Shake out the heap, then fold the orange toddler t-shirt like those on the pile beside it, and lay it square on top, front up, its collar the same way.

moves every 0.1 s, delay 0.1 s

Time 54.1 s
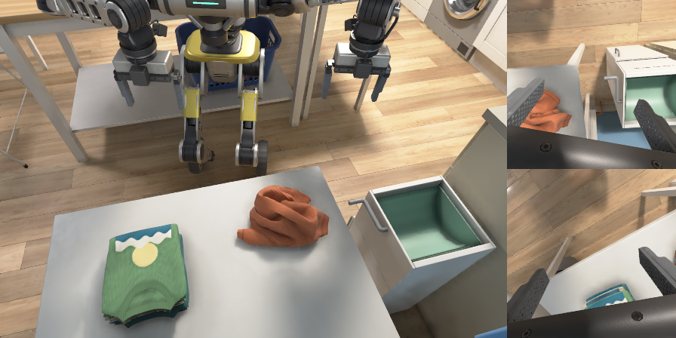C551 R444623396500600500600500494110e388580440 L560625408500600500600500494110e588583473

hold
B503500502
B511500506
B523500513
B535501520
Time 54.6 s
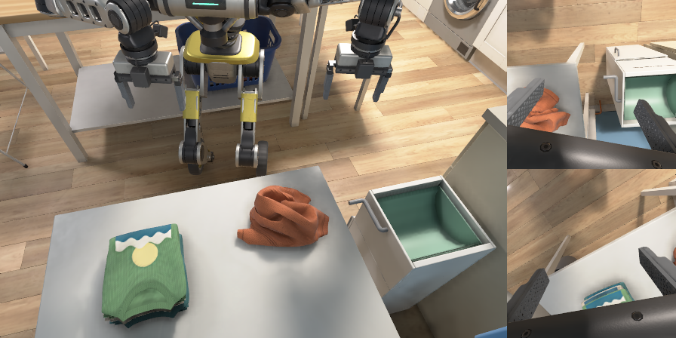C551 R446623393500600500600500495110e389580438 L561625406500600500600500495110e588583472

B546501526
L501501500 B554501530
B560502533
B564502536
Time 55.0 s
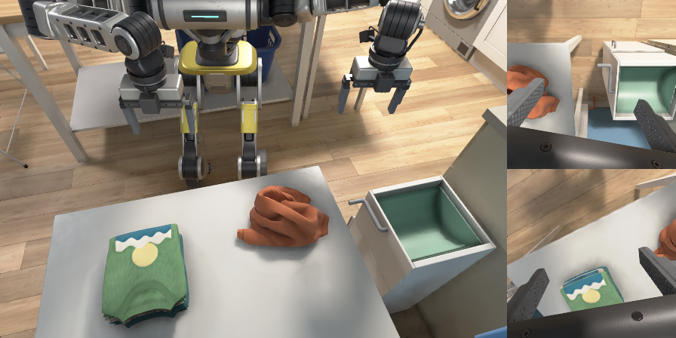C551 R455623371500600500600500503110e394580414 L569625394500600500600500503110e591583463

R501500500 B566502538
R501500500 B567502538
B565503536
B560502534
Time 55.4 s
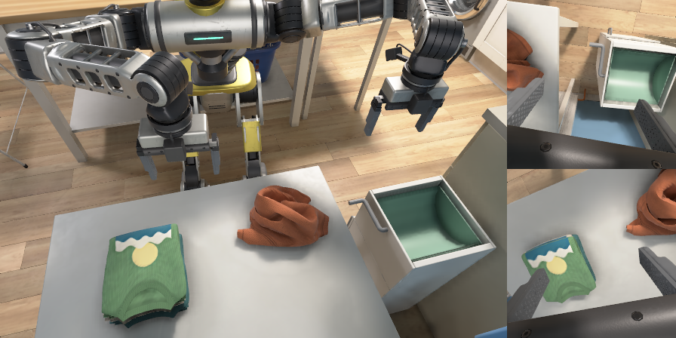C551 R471623342500600500599500514110e406580379 L582625377500600500599500514110e596583449

B554502531
B546501527
B537501521
B526500515
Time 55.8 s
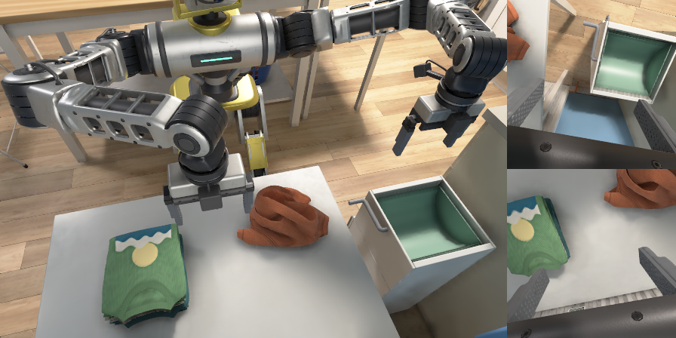C551 R486623321500600500597500523110e419579350 L594625366500600500597500523110e601583437

R499499501 L499499500 B514500508
hold
hold
hold
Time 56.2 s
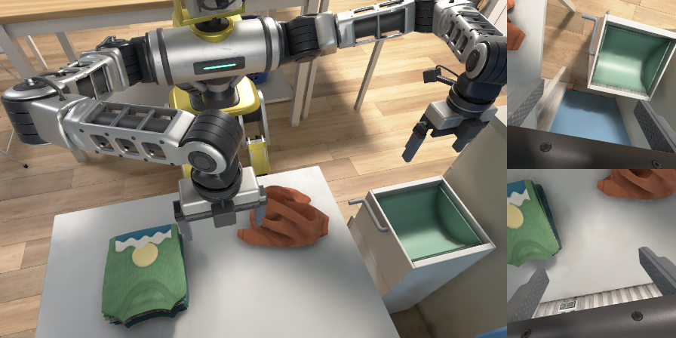C551 R490623316500600500597500525110e423580341 L596625363500600500597500525110e603583434

R500501499
hold
hold
hold
R502501502500503500500 L498501498500502500500
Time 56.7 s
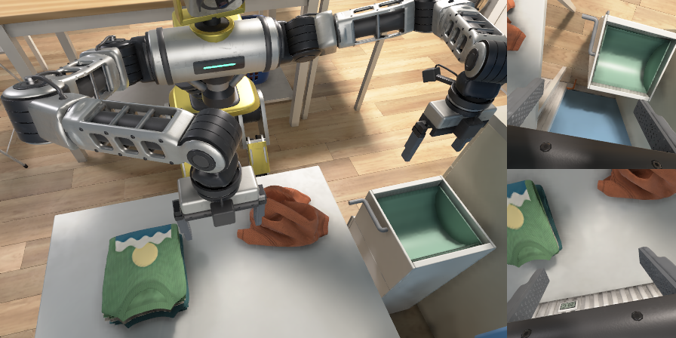C551 R490623316500600500597500525110e423580341 L596625363500600500597500525110e603583434

R504503505500506500496 L497501497500504500496
R505504507500507500500 L495502495500506500500
R506505508500509500492 L494503494500508500500
R507506510500511500500 L493503493500509500497
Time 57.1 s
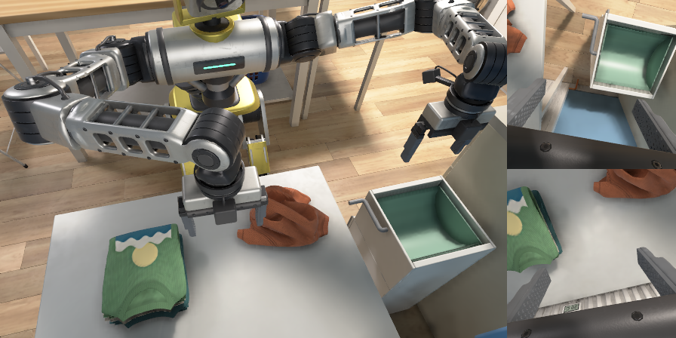C551 R491624318500600500598500518106e423580341 L595625362500600500598500520106e603582433

R508506511500512500496 L492503492500510500494
R509507512500513500500 L491503491500510500500
R510508513500514500495 L491504491500511500496
R510508514500515500500 L491504490500512500500
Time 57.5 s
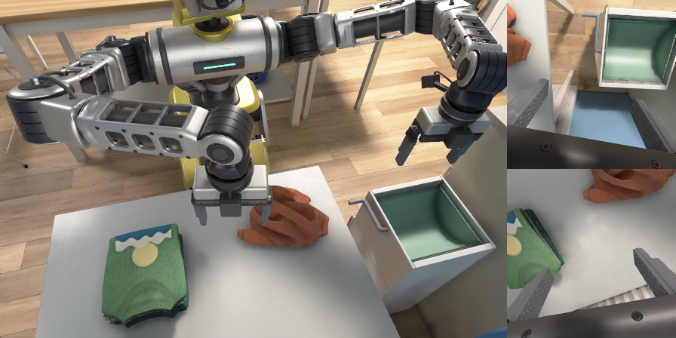C551 R494627323500600500600500500098e425580341 L592627358500600500600500506100e602581429

R511508515500516500495 L490504490500513500496
R511509515500517500500 L489504489500514500500
R512509516500518500495 L489505489500514500495
R512509517500518500500 L488505488499515500500e495494489
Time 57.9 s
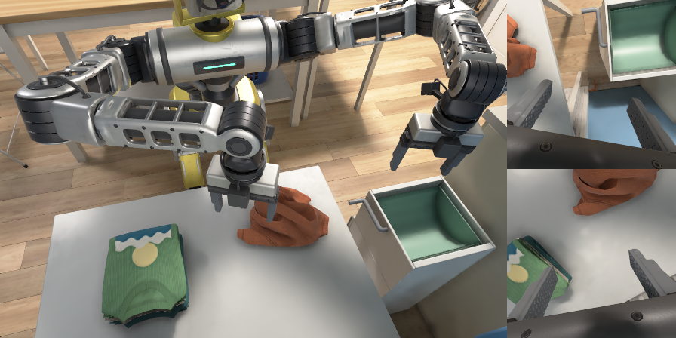C551 R499630329500600500597500477088e428580341 L588629354500600501599500486092e601580424

R512510517500518500494 L488505488499515500496
R513510516500519499500 L488504488500515500500
R513510517501519499495e511497502 L488505488500515500495
R513509517501519500500 L488505488500515500500
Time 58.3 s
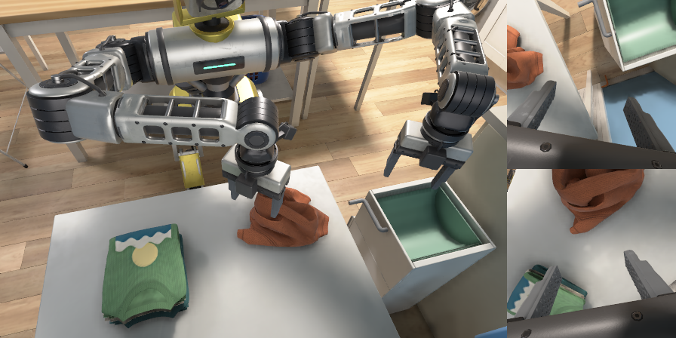C551 R504635336500600500587500451077e432579342 L583631349500600500594500465083e599578419

R512509517500519500495 L488505488500515500496
R512510516500518500500 L489505488500514500500
R512509516500518500495 L489504488500514500496
R512509516500518500500 L489504489500514500500
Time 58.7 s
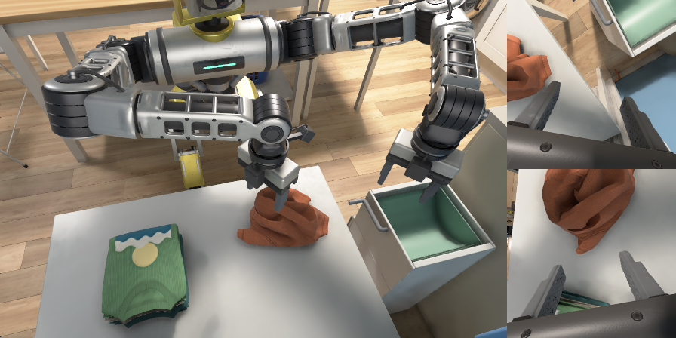C551 R509639343500600500571500429067e437578343 L578633344500600500584500445074e596578413

R511509515500517500496 L489504489500513501497
R510508514500515500500 L489504490500512501500
R510507513500515499496 L491504491500512500497
R510507512500514499500 L491504491499511500500
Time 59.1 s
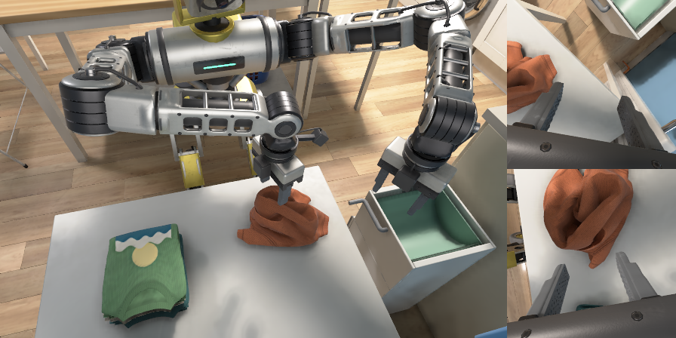C551 R514642350500600500551500414058e443578344 L573635339500600500571501430067e594578408

R509507511500512500500 L492503492499510500500e495498493
R508506510500511500500 L493503493500509500500
R506505509500510500496 L494502494500508500496
R505504507500508500500 L495502495500506500500
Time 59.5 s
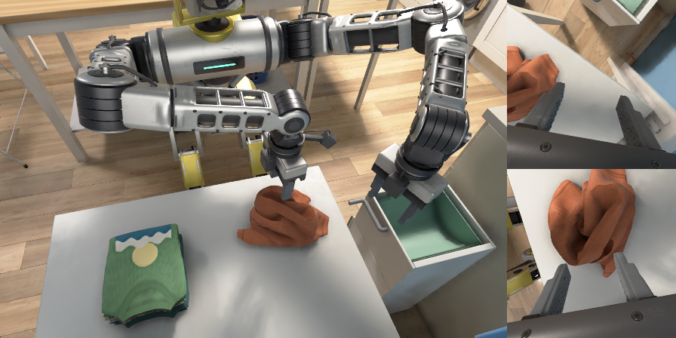C551 R518645355500600500534500406054e447578346 L570636335500600500560500420064e592578404

R504503506500506500500 L496502496500505500500
hold
R501501501500501500500 L499500499
hold
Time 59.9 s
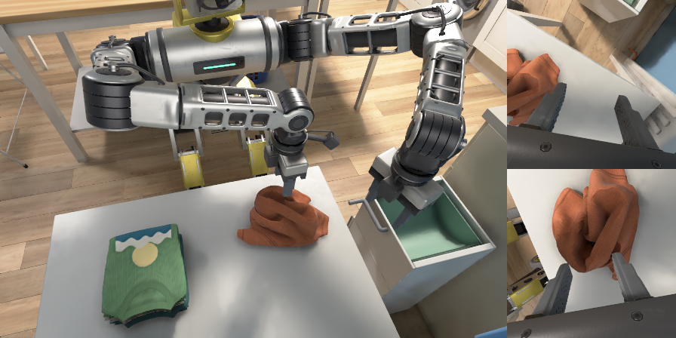C551 R519647357500600500525500403050e449578346 L568637334500600500553500416060e591578402

R500500500
R500500500500500500495
R504505499500502500500
R508511499500504500490
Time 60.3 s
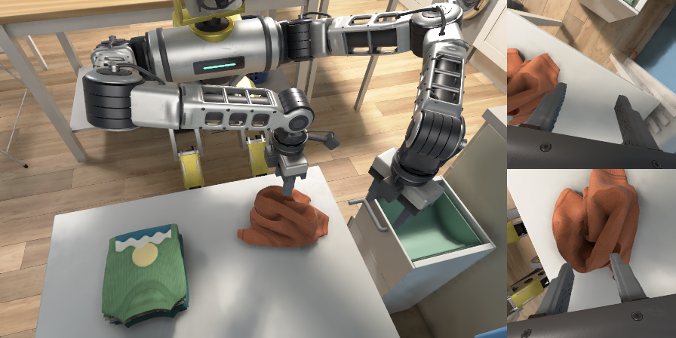C551 R519647357500600500524500403045e449578346 L568637334500600500554500416060e591578402

R513518499500506500500
R516522498500508500493
R516523499500507500500
R512521499500506500500
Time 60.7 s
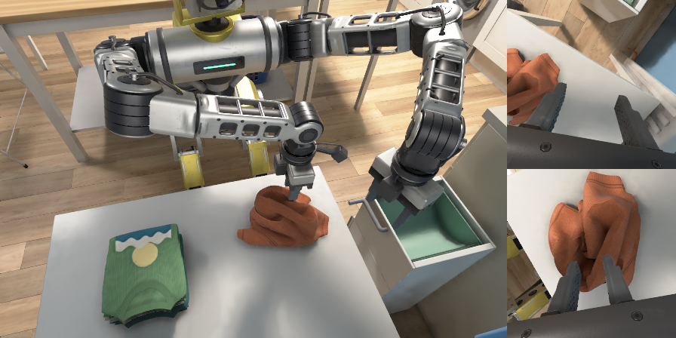C551 R525655357500600500515500401028e455582347 L568637334500600500554500416060e591578402

R508518499500504499500e510506503
R504515499500502499497e505505501
R503512500
R502512501500501500500
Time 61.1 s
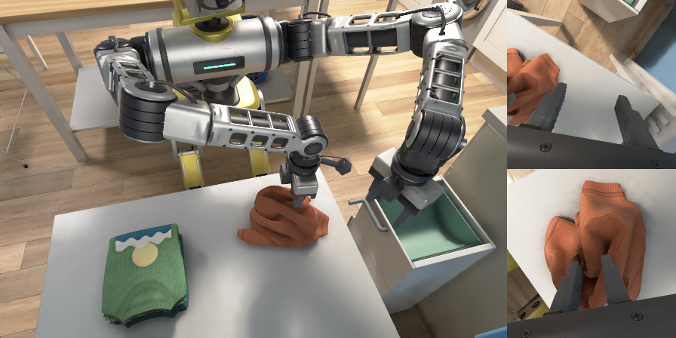C551 R528662356500600500510500400025e459586348 L568637334500600500554500416060e591578402

R501509500
R501505500
R500503500
hold
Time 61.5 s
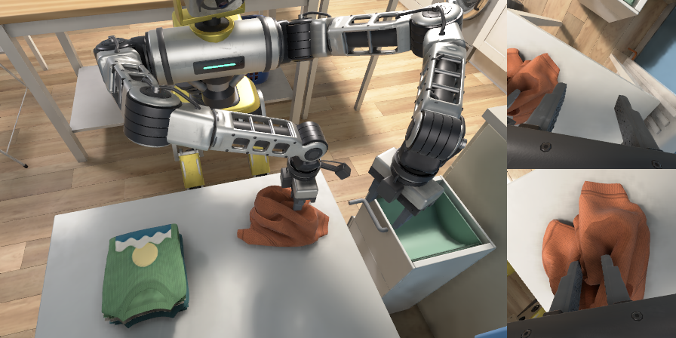C551 R529666357500600500509500400025e460588348 L568637334500600500554500416060e591578402

hold
hold
R500501499
R500503498
R501505498
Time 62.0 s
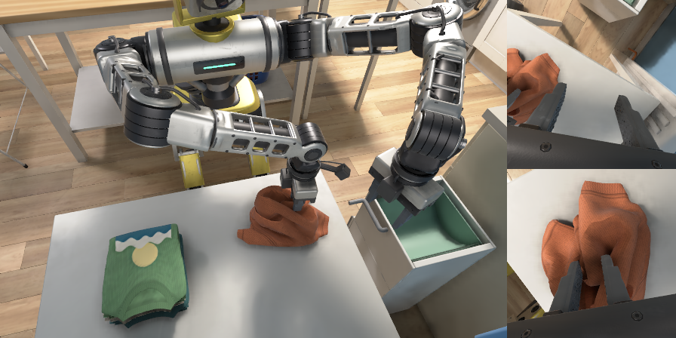C551 R529666356500600500509500400025e460588348 L568637334500600500554500416060e591578402

R501506498
R500507499
R500507500
R500508500
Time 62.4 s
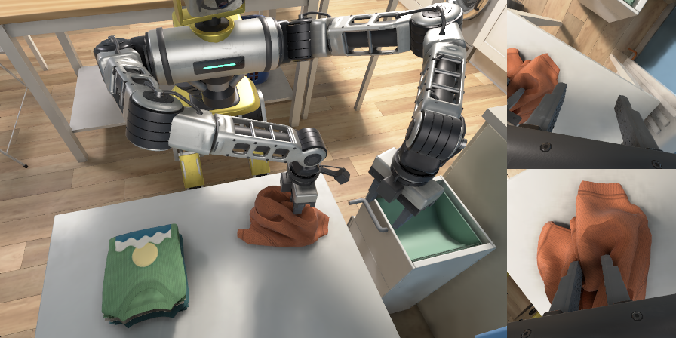C551 R529669356500600500509500400025e461590348 L568637334500600500554500416060e591578402

R500508500500500500497
R500508500
R500507500
R500505500
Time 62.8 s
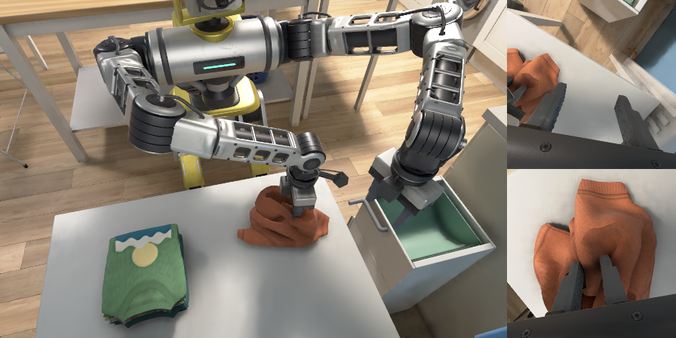C551 R529672356500600500509500400022e461592348 L568637334500600500554500416060e591578402

R500503500
R500502500
R500501500500500500503
hold
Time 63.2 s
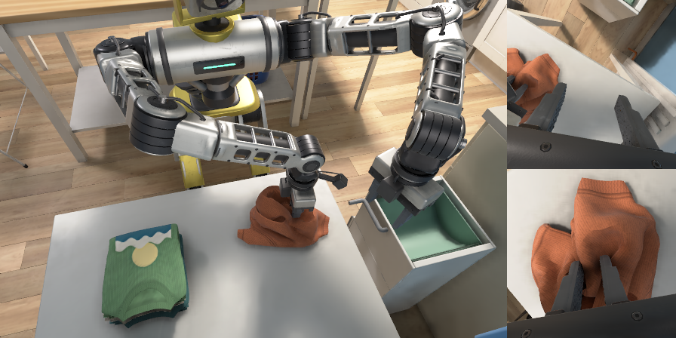C551 R529673356500600500509500400022e462593348 L568637334500600500554500416060e591578402

hold
R501500500500500500497
hold
R500500500
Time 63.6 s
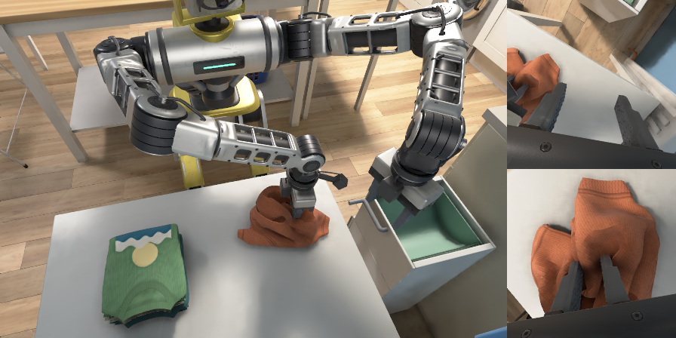C551 R529673356500600500509500400022e462593348 L568637334500600500554500416060e591578402

hold
hold
R500501500500500500495
R500502501500500500490
R500503502
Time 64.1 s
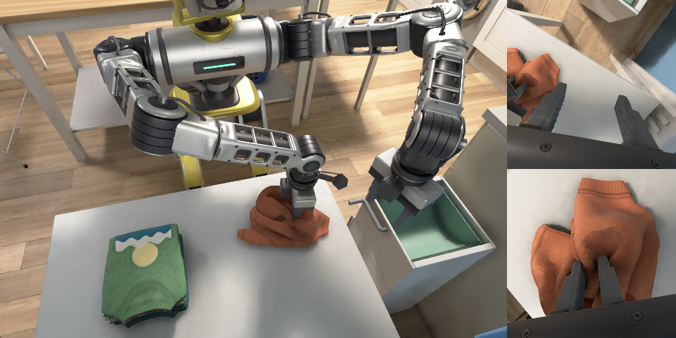C551 R529674356500600500509500400012e462593348 L568637334500600500554500416060e591578402

R499503503500500500497
R499502503
R499501502500500500497
R500501502
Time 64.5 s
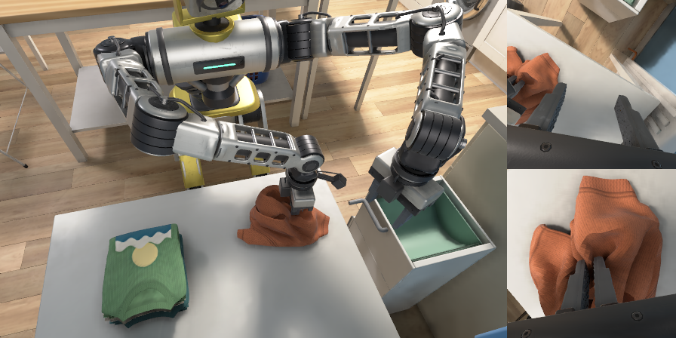C551 R529675357500600500509500400004e462593348 L568637334500600500554500416060e591578402

R500500502
hold
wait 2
R500500501
hold
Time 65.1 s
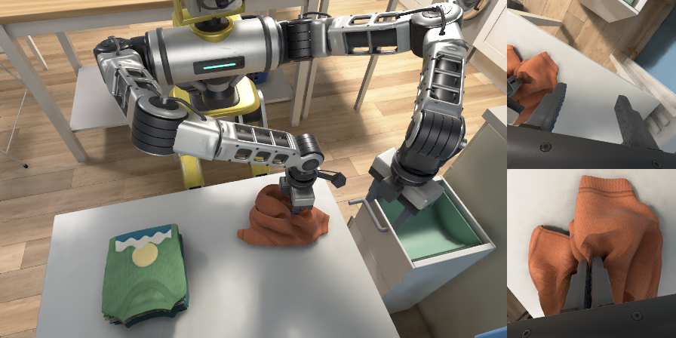C551 R529675357500600500509500400004e462593348 L568637334500600500554500416060e591578402

hold
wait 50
R499500500
R499498500
R500495501
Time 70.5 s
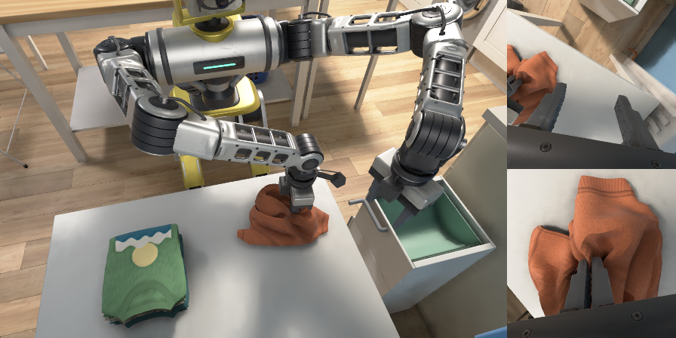C551 R528675358500600500509500400004e462593348 L568637334500600500554500416060e591578402

R500491502
R500487502
R499484503
R498483504
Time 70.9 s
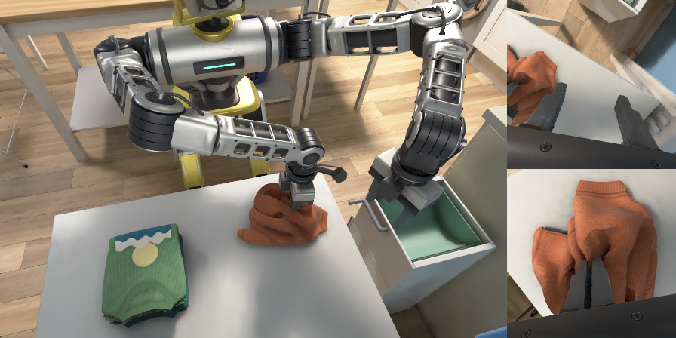C551 R528670358500600500509500400004e461591348 L568637334500600500554500416060e591578402

R497482504
R497483504
R498487503
R499490502
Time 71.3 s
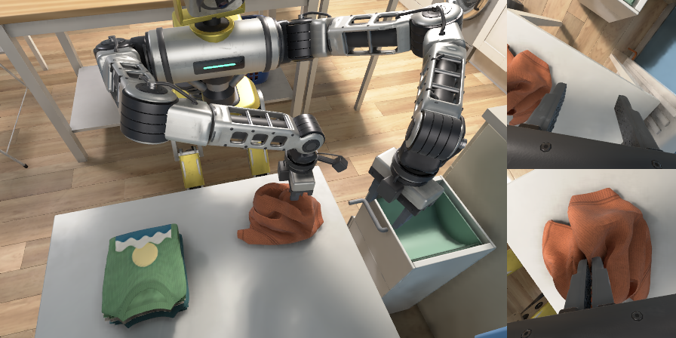C551 R527663360500600500509500400004e460586348 L568637334500600500554500416060e591578402

R499495501
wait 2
R500500500
R500499500
R498498501 L498501500
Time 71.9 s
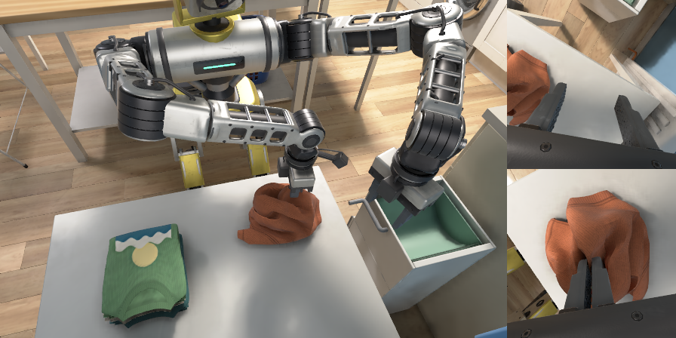C551 R527661361500600500509500400004e459585348 L568637334500600500554500416060e591578402

R496495501 L496502500
R492492502500499500500 L494503499500501500500
R489490502 L493504499
R486489503500499500500 L492505500
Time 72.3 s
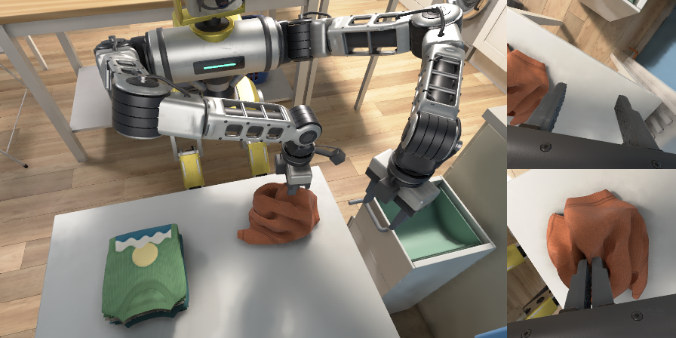C551 R524659361500600500510500400004e457583348 L566638333500600500553500415060e591579401

R485488503500498500500 L491505500500501500497
R485489503 L490505499500501500497
R484491503500498500500 L489506499500501500500
R484493503 L488506499
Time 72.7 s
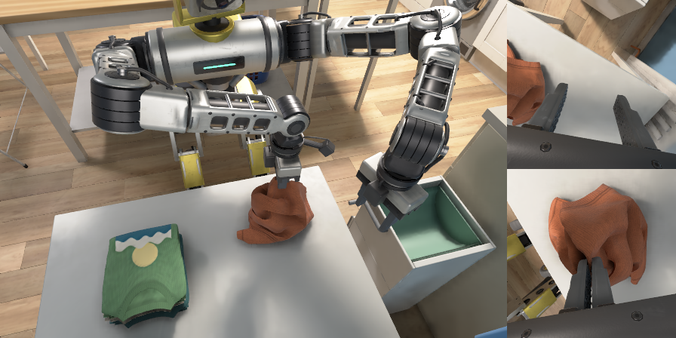C551 R518654362500600500512500401004e451579347 L562640333500600500552500415057e590579400

R483495502500498501500 L488506500500501500500
R481496502500498501500 L488506499
R479496502500498500500e481491498 L489506499500501500500e495498495
R478496502500498500500 L488506499
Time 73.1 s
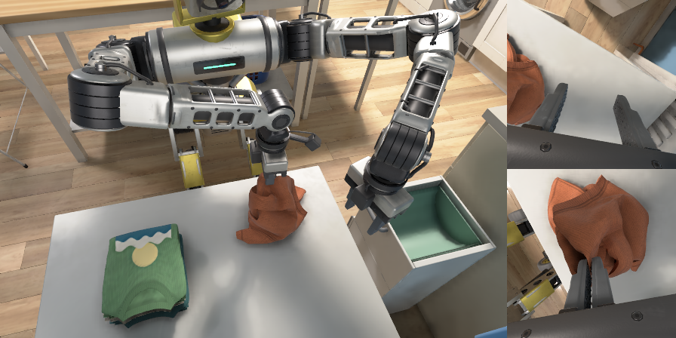C551 R510652363500600500515500401004e445577345 L557643333500600500551500414057e588579397

R477496501500497501500 L489506500500501500500
R478497501500497500500 L490506500
R479497501500497500500 L490505499500501500500
R481497501 L491504499
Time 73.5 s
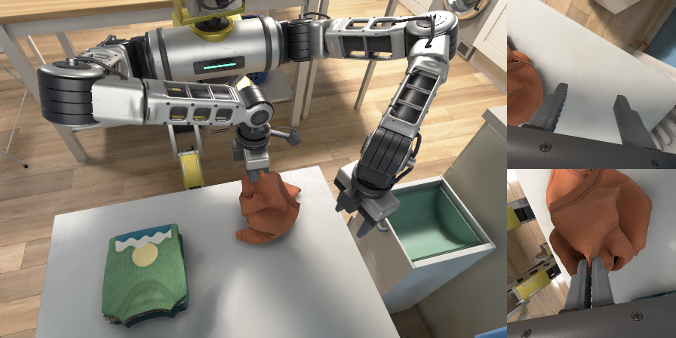C551 R501650364500600500519500402004e436574344 L552645333500600500550500413057e587579395

R484498501501498501500 L493504499500501500497
R489499501 L494503500500500500497
R493499500500499500500 L495502500
hold
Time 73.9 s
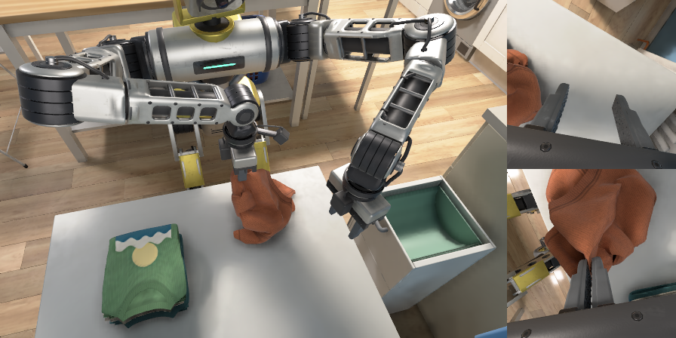C551 R495649364500600501521501402004e429573344 L549646332500600500549500413054e585580393

R499500500 L499501500
hold
hold
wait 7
L497501499501501501500
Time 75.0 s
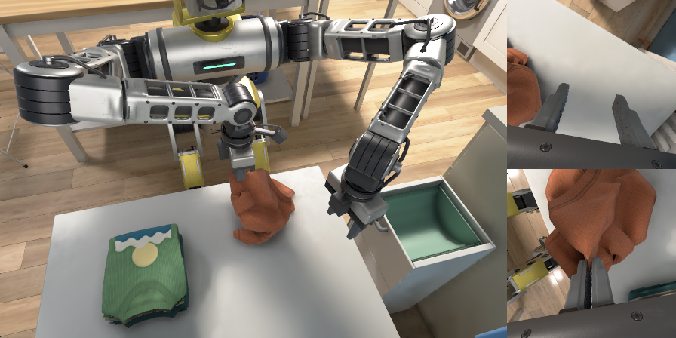C551 R494649364500600500521500402004e428573344 L549647332500600500549500413054e585580393

L493503498503502501500
L487506496506503502500
L481508495509504502496
L477510495511504503500e476508475
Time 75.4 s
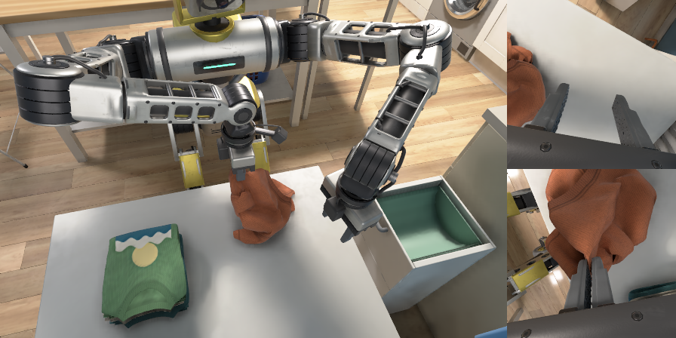C551 R494649364500600500521500402004e428573344 L545649331498600507546507412054e583581390

L474512494513505504495e472511474
L472513493514505504500
L470514493514505505497
L471514494514505505500
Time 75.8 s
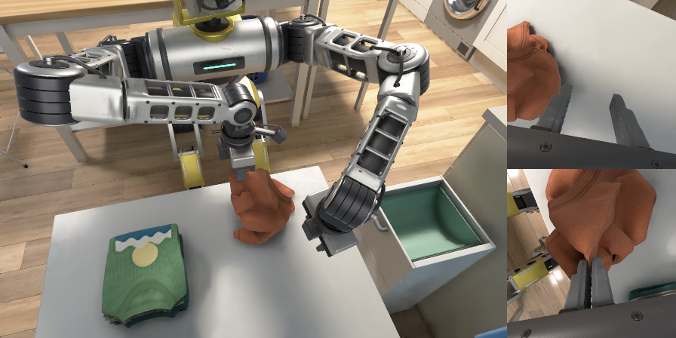C551 R494649364500600500521500402004e428573344 L534654328493596526539527412044e571586378

L473514494514505505500
L477514495513505505500
L480513497511504505496
L483514501510503505500
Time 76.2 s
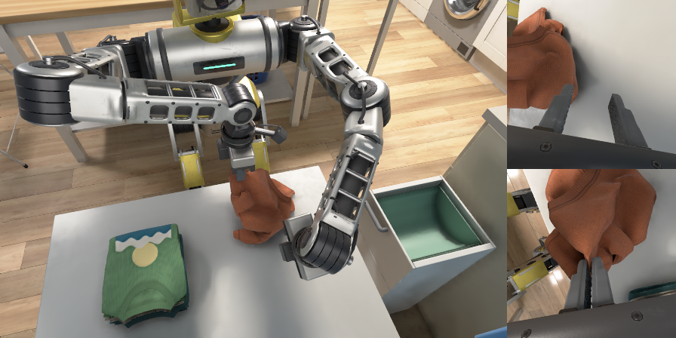C551 R494649364500600500521500402004e428573344 L523660326489588546530547417040e555597368

L485515504510502504500
L485516508510502504500
L485515511510502504500
L491510508506502502500
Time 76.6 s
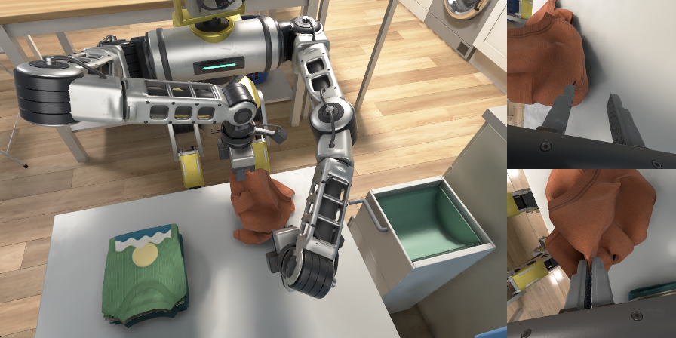C551 R494649364500600500521500402004e428573344 L516666328485579559523561424040e541608365

L497503503502501501497
hold
L497504503502500501500
L492509508505501502500
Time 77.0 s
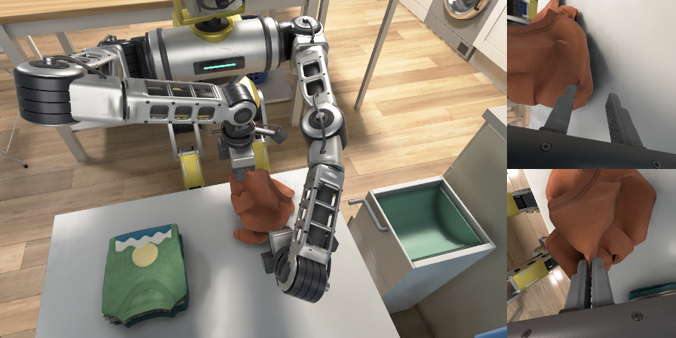C551 R494649364500600500521500402004e428573344 L514668330484577562521564426037e537612365

L491509508505501502500
L495505504
L499501501
hold
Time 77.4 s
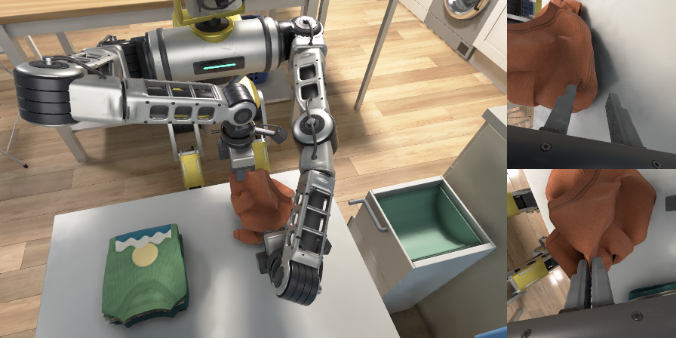C551 R494649364500600500521500402004e428573344 L511671332483573566519568430037e534615365

hold
hold
R499499500 L502498500500499500500
R497498500 L505496500500497500500
R495497499500499500500 L508493500500495500500
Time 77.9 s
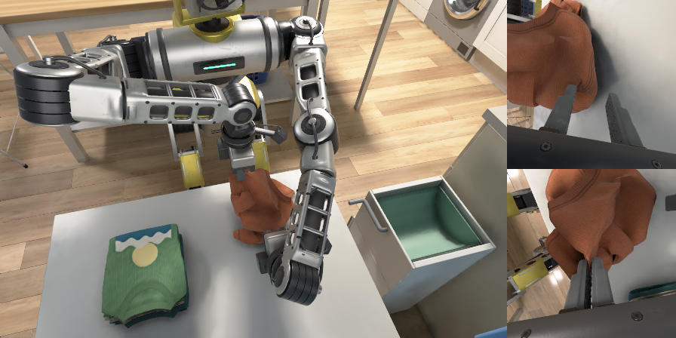C551 R494649364500600500521500402004e428573344 L512670332483573566519568430037e535615365

R494496499500498500500 L510492500499494500503
R493495500500498500500 L511492500499493500500
R493495500500498500500 L511493501499492500500
R492495499500498500500 L511494502499492500500
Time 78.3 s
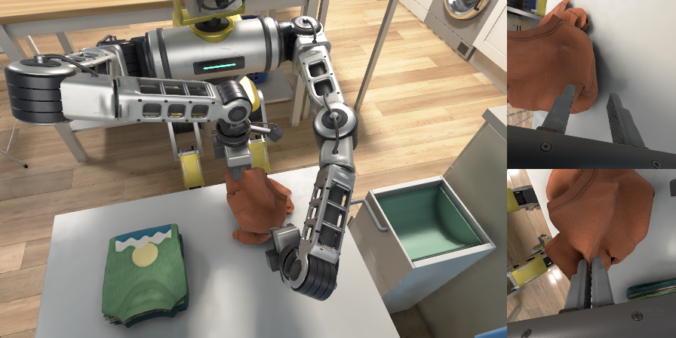C551 R492648364500600500523500403004e425573344 L516667332477574564525568431040e545612366

R492494499500498500500 L511495504499491499500
R491494499500498500500 L512496506498490499500
R491494499500498500500 L514497507498490498500
R491494499500498500500 L514497509497489498500
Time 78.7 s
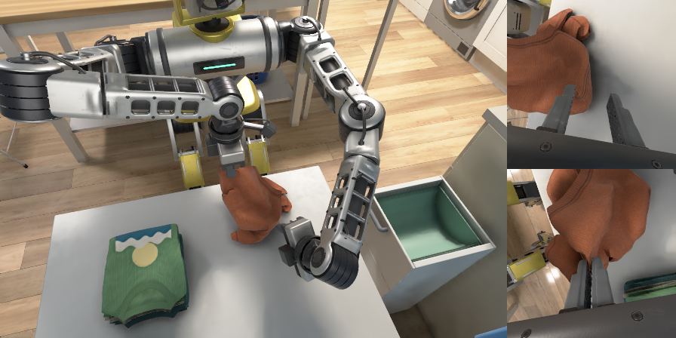C551 R488645363500600500526500403004e421572344 L520665334470575559535566433040e558608369

R491494499500497501500 L514497510497488498500
R491494499e496499502 L514497510497487498500e533489519
R491494499500498500500e489496503 L513498510497487498500e530490519
R491494499500498500500e487496503 L512498511498488499500e527492520
